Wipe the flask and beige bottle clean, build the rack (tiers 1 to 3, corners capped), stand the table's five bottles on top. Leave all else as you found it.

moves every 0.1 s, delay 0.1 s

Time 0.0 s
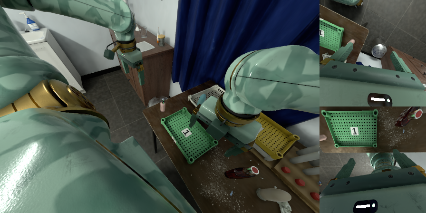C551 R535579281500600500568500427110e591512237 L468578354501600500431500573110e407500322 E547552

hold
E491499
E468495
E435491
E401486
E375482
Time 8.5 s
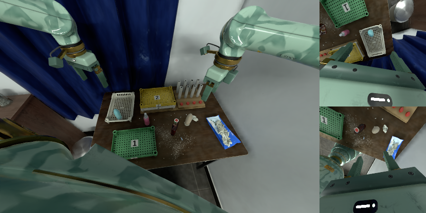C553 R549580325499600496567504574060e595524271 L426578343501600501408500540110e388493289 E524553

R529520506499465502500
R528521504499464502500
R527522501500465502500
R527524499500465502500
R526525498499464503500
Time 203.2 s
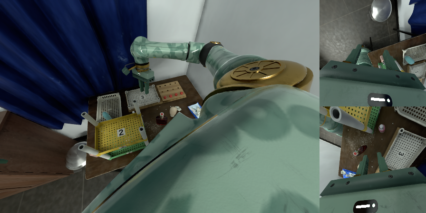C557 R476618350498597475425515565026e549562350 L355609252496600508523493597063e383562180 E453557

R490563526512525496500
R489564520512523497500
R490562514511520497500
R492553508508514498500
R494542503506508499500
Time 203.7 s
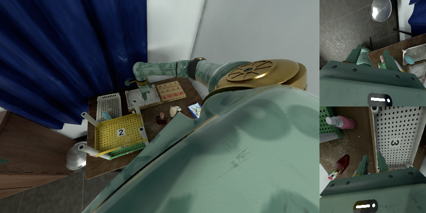C557 R471650363499600495461505592026e538575345 L355609252496600508523493597063e383562180 E453557

R497525500
hold
R499502498
hold
R499502499
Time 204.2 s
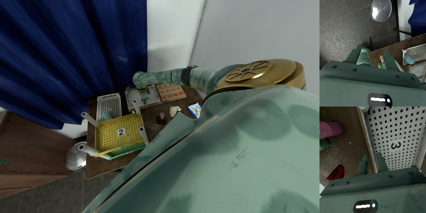C557 R469661364500600500468500595026e533580342 L355609252496600508523493597063e383562180 E453557

R499509499500501500500
R498518499
R499521499
R499518499
R500511499
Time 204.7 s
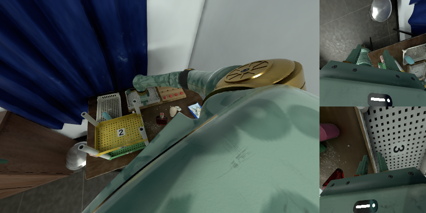C557 R469667364500600500468500595026e530583339 L355609252496600508523493597063e383562180 E453557

hold
hold
R500499500500500500473
hold
hold
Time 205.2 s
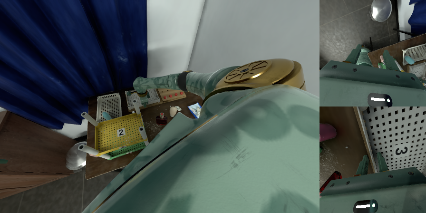C557 R469670364500600500468500595021e529584338 L355609252496600508523493597063e383562180 E453557

hold
hold
hold
R501483500
R500464499
R498447498
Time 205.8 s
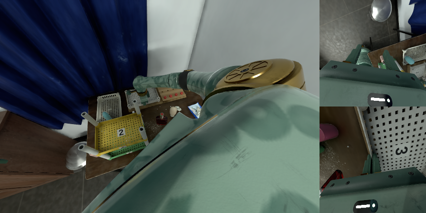C557 R469666364500600500468500595002e530583339 L355609252496600508523493597063e384562180 E453557

R496440493
R494435489
R492437484
R490439478
R489441473
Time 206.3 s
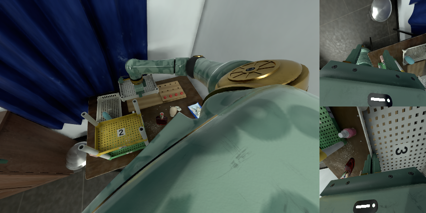C557 R466635358500600500469500595002e537572347 L355609252496600508523493597063e383562180 E453557

R488443468
R488446464
R488450460
R489452455
R491458451
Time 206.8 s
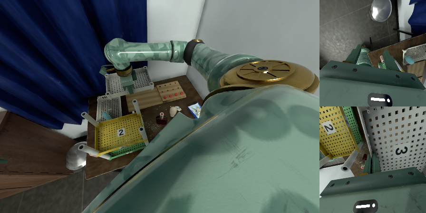C557 R459607340500600500469500595002e532559352 L355609252496600508523493597063e383562180 E453557

R492462447
R494468443
R496474440
R498484439
R500493441500499500500e464491489
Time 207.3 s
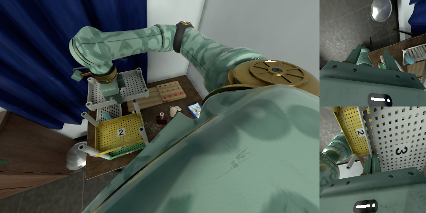C557 R456590311500600500469500595002e518546352 L355609252496600508523493597063e383562180 E453557

R500503453
R499508466
R499507482
hold
R500499499
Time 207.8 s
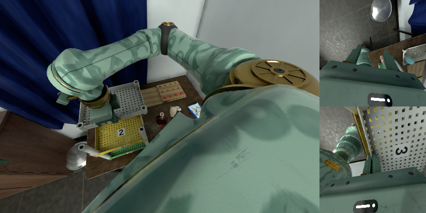C557 R456592293500600500468500595002e504545347 L355609252496600508523493597063e383562180 E453557

hold
R500499497
R497499485
R494500473
R493501470
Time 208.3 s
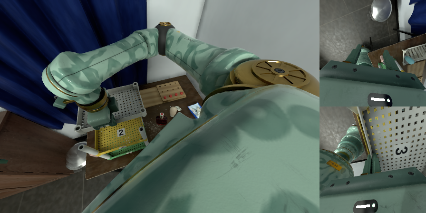C557 R455592289500600500468500595002e502544346 L355609252496600508523493597063e383562179 E453557

R494502474500501500500e478502486
R497505482
R499508490
R500509495
R500509498
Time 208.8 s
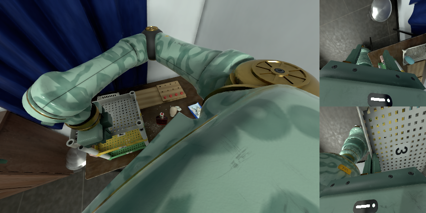C557 R453595279501600500469500595002e492545340 L355609252496600508523493597063e383562180 E453557

R500509500
R500510500
R501510500
R500509500
R500506500
